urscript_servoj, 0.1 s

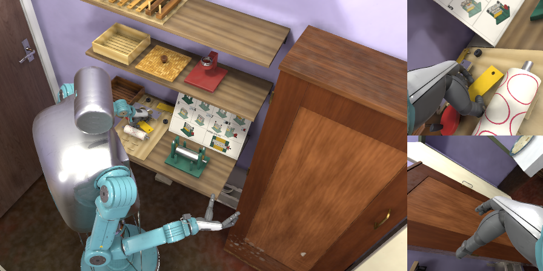R joints -26 3 24 132 40 -24 85, 396 -348 312, 87 48 14, 50 -81 -31, 96, tips 15 -12 123, 21 106 124, 4 106 125. L joints -17 32 3 100 18 -46 23, 355 411 15, 0 1 -100, -97 -23 0, 24, tips 17 -20 107, 16 -74 108, 6 -45 65. Torso joints 486. Base. Camera -79 -838 1534, 36 53 -77, 87 -48 8
servoj([-0.4594, 0.0602, 0.4233, 2.3107, 0.7024, -0.4185, 1.4822]) # right
rq_move(0) # right
set_thumb([0.015, -0.012, 0.123]) # right
set_index([0.021, 0.106, 0.124]) # right
set_middle([0.004, 0.106, 0.125]) # right
servoj([-0.2918, 0.5559, 0.0448, 1.7447, 0.3055, -0.8066, 0.3944]) # left
rq_move(190) # left
set_thumb([0.017, -0.020, 0.107]) # left
set_index([0.016, -0.074, 0.108]) # left
set_middle([0.006, -0.045, 0.065]) # left
set_torso([0.486])
set_base([0.000, 0.000, 0.0000])

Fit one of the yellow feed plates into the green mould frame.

servoj([-0.4585, 0.0610, 0.4235, 2.3093, 0.7028, -0.4185, 1.4824]) # right
servoj([-0.2660, 0.5497, 0.0575, 1.8460, 0.2854, -0.9444, 0.4372]) # left
rq_move(230) # left
set_thumb([0.018, -0.031, 0.103]) # left
set_index([0.018, -0.063, 0.104]) # left
set_middle([0.006, -0.045, 0.063]) # left
set_base([0.000, 0.000, 0.0002])
